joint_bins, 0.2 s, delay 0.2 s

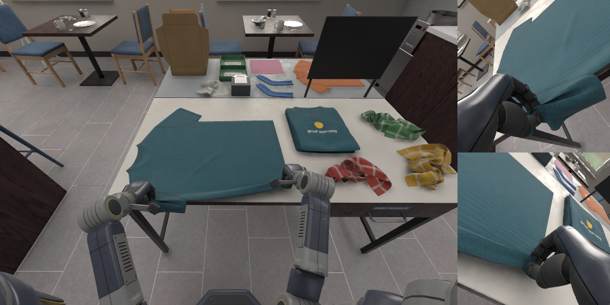R joints -48 15 62 98 -1 -64 -17, 516 -220 836, 9 0 -100, 100 -1 9, 0, tips 15 45 121, 18 59 126, 3 56 125, -12 52 122, -27 53 109. L joints 78 -8 -53 115 12 -72 -28, 430 274 856, 9 0 -100, -100 0 -9, 3, tips 16 -42 121, 21 -60 124, 4 -62 124, -12 -58 122, -27 -60 109. Torso joints 608. Base. Head 0 48. Camera 111 0 1468, 67 0 -74, 0 -100 0

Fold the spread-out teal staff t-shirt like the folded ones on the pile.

137 142 124 123 118 116 122 0 128 128 128 128 128 128 128 128 128 128 128 128 128 128 128 117 168 112 122 136 116 170 0 128 128 128 128 128 128 128 128 128 128 128 128 128 128 128 129 128 128 128 128 128
